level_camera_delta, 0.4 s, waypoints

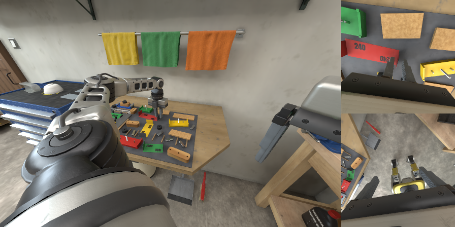R 181 151 68, 0 100 0, 56 0 -83, 110. L -75 398 603, 0 100 -1, 93 0 -38, 21. Base. Head 56 32. Camera 433, 0 54 84, 100 0 0

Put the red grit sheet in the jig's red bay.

R500500500 L500504500500500500500 B500500500
